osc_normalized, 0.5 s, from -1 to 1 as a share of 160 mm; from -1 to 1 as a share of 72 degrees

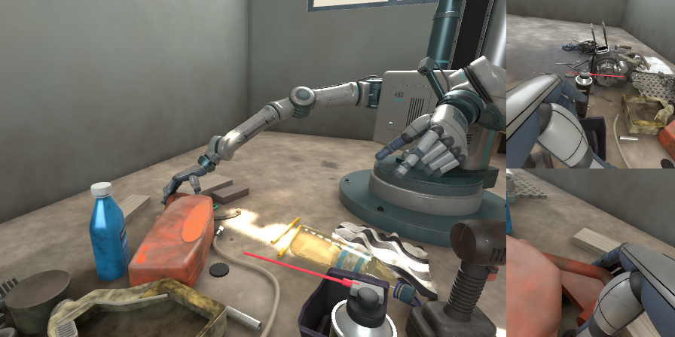R 802 -163 40, 22 35 -91, 94 -33 10, 89, tips 15 -5 122, 21 102 120, 4 96 123, -12 95 119, -28 94 102. L 490 324 295, 62 -35 -70, -51 -86 -2, 65, tips 15 10 122, 15 -103 119, 6 -37 87, -9 -32 83, -19 -33 74. Camera 841 661 426, -30 -90 -32, -95 31 2

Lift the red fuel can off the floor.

[0.000, 0.000, 0.000, 0.000, 0.000, 0.000, -0.33, 0.014, 0.283, -0.037, -0.005, -0.169, 0.017, 0.004, -0.124, -0.014, 0.000, -0.017, 0.000, 0.000, -0.013, 0.006, 0.000, 0.000, 0.000, 0.000, 0.000, 0.000, -0.41, 0.000, 0.000, 0.000, 0.000, 0.000, 0.000, 0.000, 0.000, 0.000, -0.002, 0.009, -0.027, 0.005, 0.005, -0.007]
